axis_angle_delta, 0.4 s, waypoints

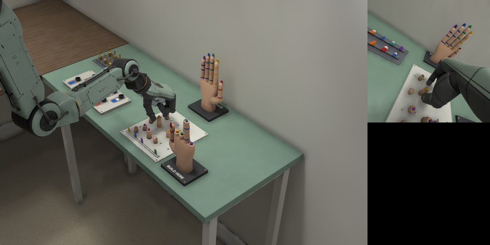R 560 232 50, 0 0 -100, 99 10 0, 14, tips 19 33 148, 21 79 150, 8 53 90, -14 48 80. Base. Camera 74 -1067 1066, 32 73 -60, 91 -41 0

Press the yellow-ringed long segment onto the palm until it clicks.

position: 0.0 0.0 -1.2; rotation: 0.51 -0.86 -0.04 0.1; thumb: 0.0 -0.1 0.0; index: -0.1 0.1 0.0; middle: 0.0 0.0 0.0; ring: 0.0 0.0 0.0
base: 0.0 0.0 0.0
